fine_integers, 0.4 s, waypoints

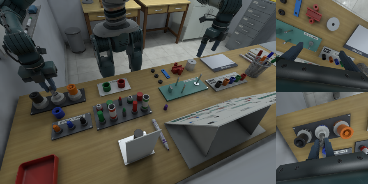R 267 -471 99, 0 -1 -100, 19 98 -1, 17. L 480 270 178, 0 0 -100, 0 100 0, 110. Base. Camera 785 -370 531, -53 38 -75, 54 84 4
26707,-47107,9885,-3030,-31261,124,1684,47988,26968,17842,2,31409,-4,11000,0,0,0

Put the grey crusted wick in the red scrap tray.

40558,-52110,11423,-3215,-32760,284,1094,48026,26952,17822,2,31415,-2,11000,-14,-11,0
